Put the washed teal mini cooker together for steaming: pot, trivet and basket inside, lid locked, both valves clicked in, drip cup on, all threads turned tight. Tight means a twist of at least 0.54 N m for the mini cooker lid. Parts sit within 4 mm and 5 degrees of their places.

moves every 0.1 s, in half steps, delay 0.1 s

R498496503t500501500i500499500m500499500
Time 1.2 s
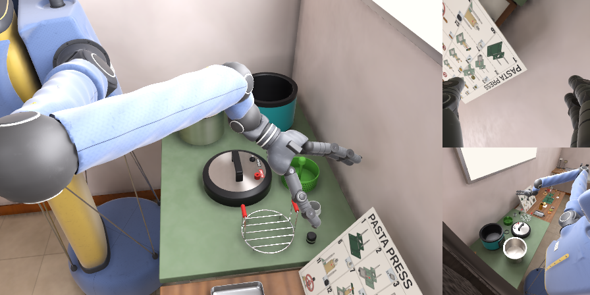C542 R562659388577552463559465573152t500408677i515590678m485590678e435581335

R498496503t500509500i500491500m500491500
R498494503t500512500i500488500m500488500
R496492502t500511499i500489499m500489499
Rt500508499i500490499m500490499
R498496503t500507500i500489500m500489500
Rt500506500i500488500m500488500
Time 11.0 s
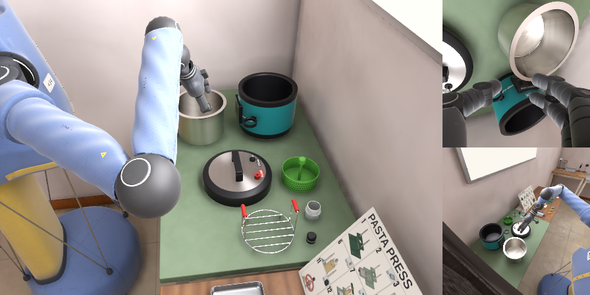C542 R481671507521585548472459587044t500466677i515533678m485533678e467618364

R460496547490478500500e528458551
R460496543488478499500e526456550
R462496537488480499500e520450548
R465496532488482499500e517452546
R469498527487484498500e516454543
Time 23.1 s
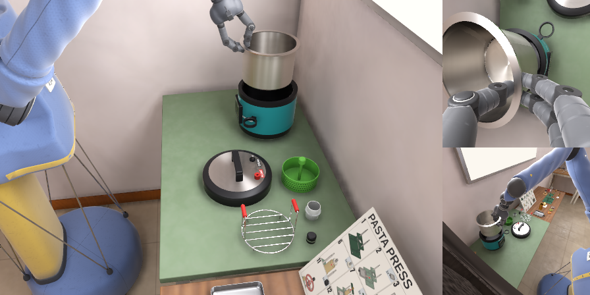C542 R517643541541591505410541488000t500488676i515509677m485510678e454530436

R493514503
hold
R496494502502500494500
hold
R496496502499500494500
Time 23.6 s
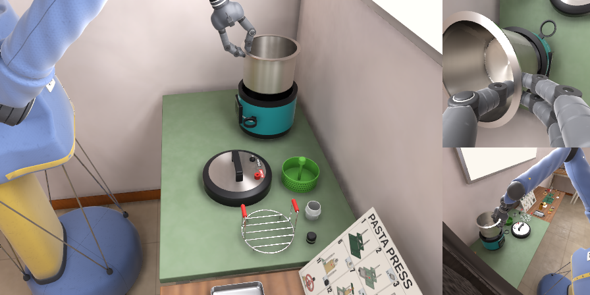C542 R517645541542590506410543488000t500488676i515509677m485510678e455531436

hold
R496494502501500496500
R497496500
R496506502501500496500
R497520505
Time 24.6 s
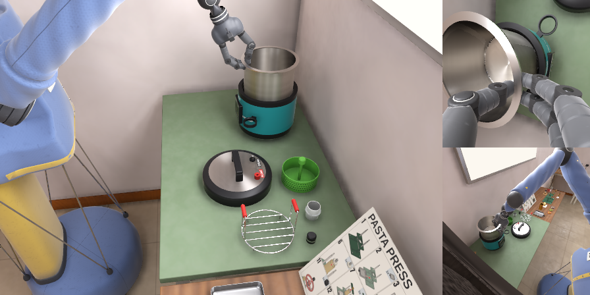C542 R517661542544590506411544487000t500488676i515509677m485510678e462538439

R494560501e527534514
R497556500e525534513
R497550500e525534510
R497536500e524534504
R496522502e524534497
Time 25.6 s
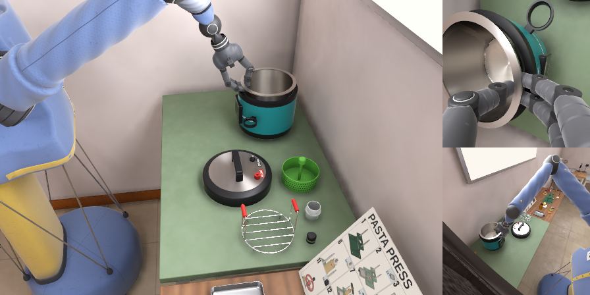C542 R517681542543590506411544487000t500488676i515509677m485510678e472553441

hold
hold
R497496500500500500500t500525487i500482492m500480490
R497494500t500509496i500494497m500493497
R497492500t500499500i500501500m500501500
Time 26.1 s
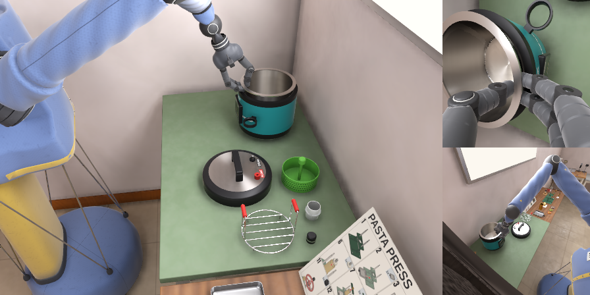C542 R517681542542590506410543487000t500487677i515509677m485510678e472553441

R497490500t500498500i500502500m500502500
R496490502t500498499i500503500m500504500
Rt500497499i500504500m500504500
R494492501t500489499i500513499m500513499
R497492500t500482499i500520499m500520499
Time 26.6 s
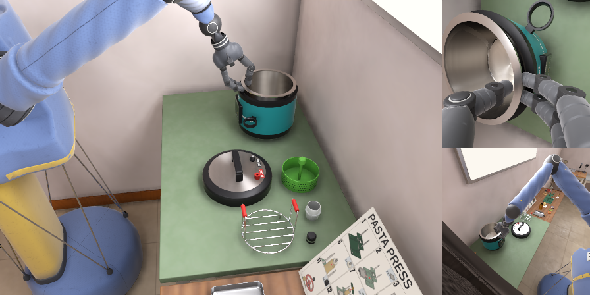C542 R517680542543590506411544487014t500481676i515517678m485517678e472552441

Rt500486500i500520499m500521499
R497494500t500493500i500515499m500515499
R497496500t500499501i500511500m500511500
R499496502i500502501m500501501
R496494502i500495501m500494501
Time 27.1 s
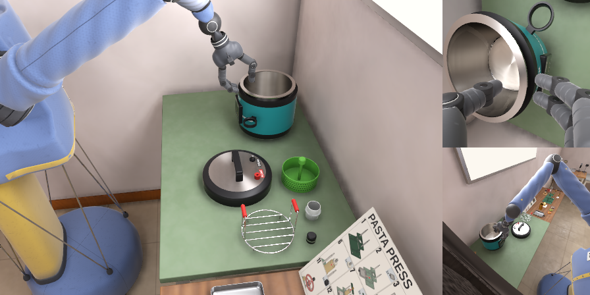C542 R517679542543590506411544487048t500468677i515539677m485539677e471552440

R496492502i500492501m500492501
hold
R499494502
hold
R497496500
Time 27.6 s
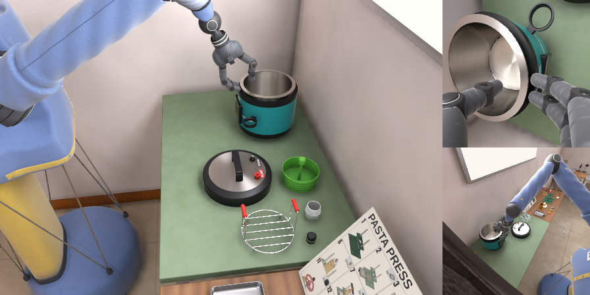C542 R517678542543590506411544487040t500468677i515531678m485531678e471551440

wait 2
R496482502
R497464500500502500500t500501500e489484495
R499448494503506500500t500506498i500496499m500496499e483476486
R500438486506512499500t500502500i500498500m500498500
R504440459512522501500t500507498i500495499m500495499
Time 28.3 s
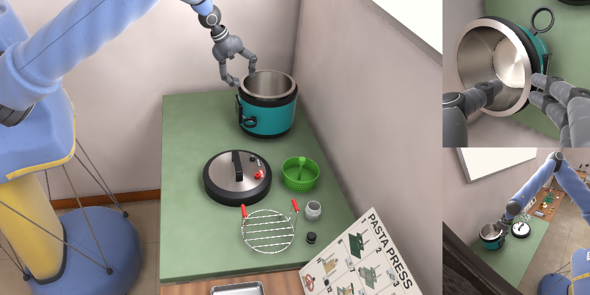C542 R517670541544590506411544490036t500471676i515529678m485529678e467546437

R509448431516532501500t500499501i500500501m500500501
R514468410520542502500e489506407
R517484402523550502500e490516403
R514496407525550503500t500498500e495528406
R513502414525552503500e495532409
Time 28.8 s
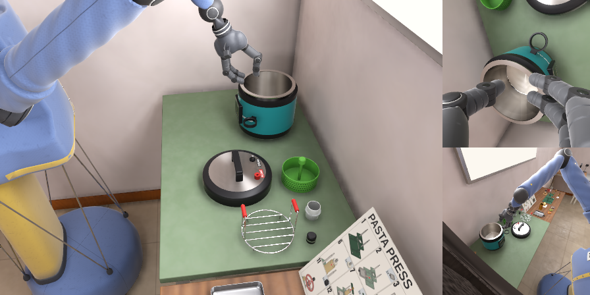C542 R521661519545589506414541532035t500471677i515529678m485529678e464548411

R512506420525552503500e494534418
R511510425525550503500e493536422
R510510426526550501500e491536425
R510510429526552501500
R509512431525552503500
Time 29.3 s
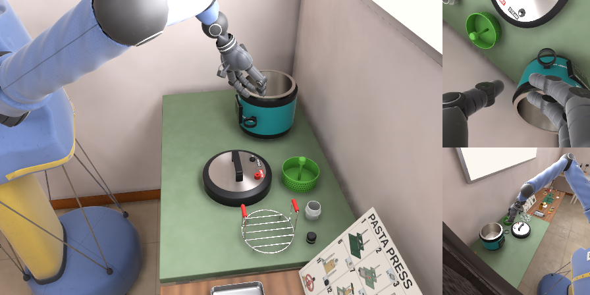C542 R525663497546588507441525577036t500470676i515529678m485529679e460557389

R510514434525550503500
R510514434526550501500e485540434
R510514434526550501500e481538436
R509514435528550502500e480542435
R509516435528550502500e480546435
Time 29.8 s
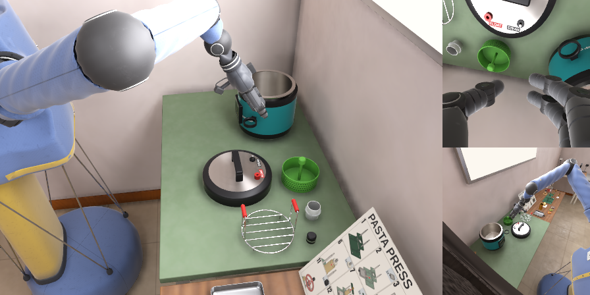C542 R528668478548588506485501599036t500470676i515529678m485529679e455567371

R509516435526550501500e479546439
R509516435526550501500e476546440
R510516434528550502500e473548437
R510516434528550502500e472550439
R509518431528550502500e467552438
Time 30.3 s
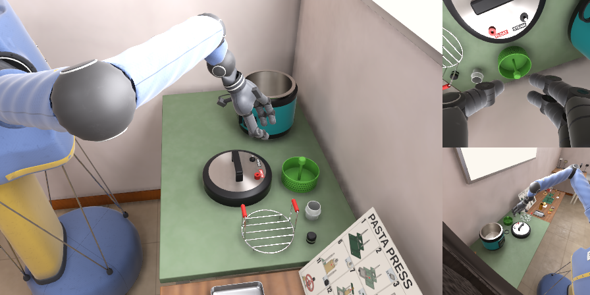C542 R531673459549587506532475591036t500470676i515529678m485529679e448579354

R510518429528550502500e465554439
R512518428529550501500e462556439
R512520423529550501500e457560439
R514522417528548502500e455560442
R515524413528548502500e452574440
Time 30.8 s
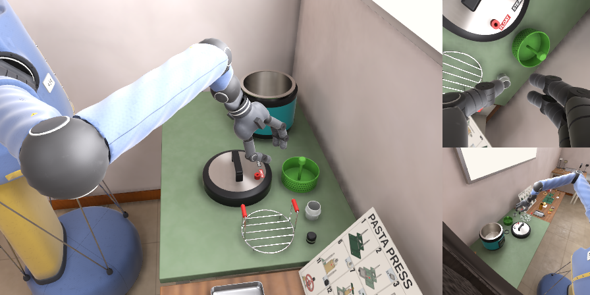C542 R535679438551586506570455556036t500470676i515529678m485529679e437593338

R516526407526546501500e449584440
R519530403524544500500e446574445
R518528415520534499500
R515522437513522499500
R512518462506512499500
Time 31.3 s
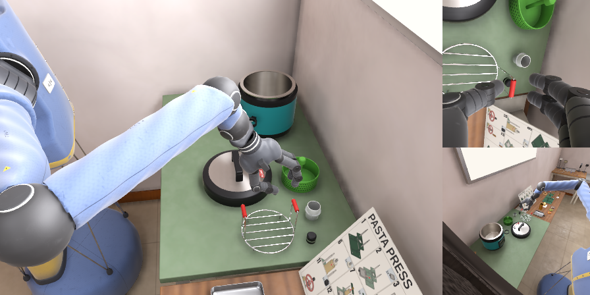C542 R540688413552585507584448514036t500470676i515529678m485529679e425610326

R509516484503506500500
R503508495
hold
hold
hold
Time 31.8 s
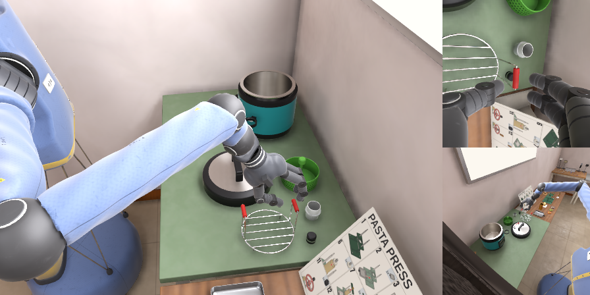C542 R542691409552585506584447509036t500470676i515529678m485529679e423612325

hold
hold
R498496503
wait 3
R503506502
R510520502t500504500i500496499m500496499
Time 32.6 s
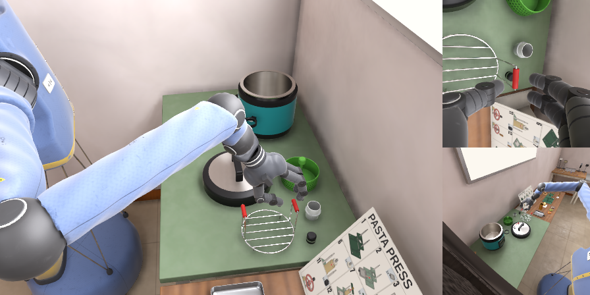C542 R542691410552585506584447510036t500470676i515529678m485529679e424612325

R515530503t500504499
R518532503t500514496i500488497m500488497
R515526503t500504499i500497499m500497499
R509516504500500500500t500512496i500491497m500490497
R503506502t500494503i500504502m500504502
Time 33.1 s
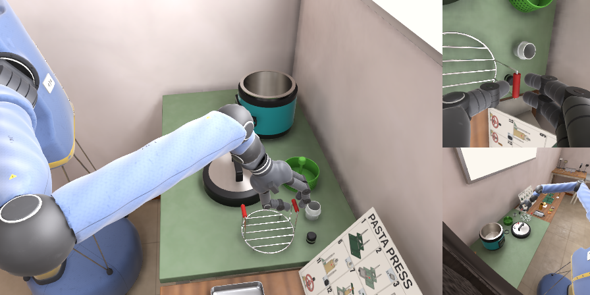C542 R547700410552585506585448510019t500479674i515521676m485521677e428612328

hold
Rt500492503m500506502
hold
Rt500505500i500496500m500495500
Ri500495500m500495500
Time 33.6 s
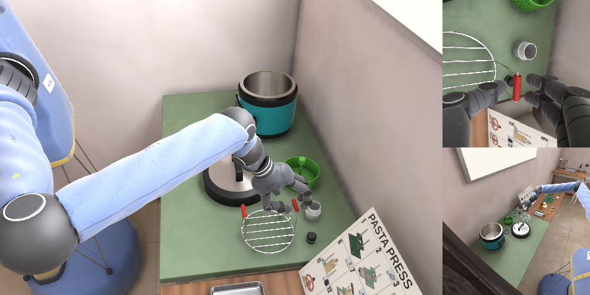C542 R547700410552585506585448510027t500474677i515524678m485524678e428612328

Rt500505500i500494500m500495500
Rt500505500i500495500m500495500
Rt500505500i500495500m500495500
Rt500505500i500494500m500495500
Rt500505500i500494500m500495500
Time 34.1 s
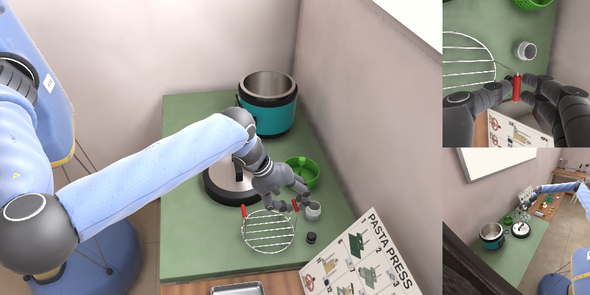C542 R547700410552585506585448510011t500483677i515516678m485516678e428612328

Rt500501499i500499499m500499499
Rt500513494i500490496m500490496
Rt500525487i500481491m500481491
Rt500532481i500474487m500475487
Rt500531482m500475488
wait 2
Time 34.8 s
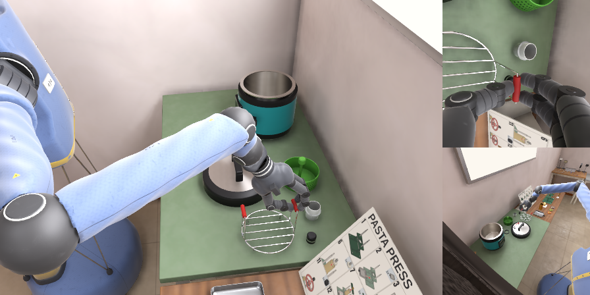C542 R547700410552585506585448510005t500486675i515514678m485514677e428612328

R488488499501500491500
R477478498501500484500
R471470497502500480500
R471464499502498480500
R483456507502496487500
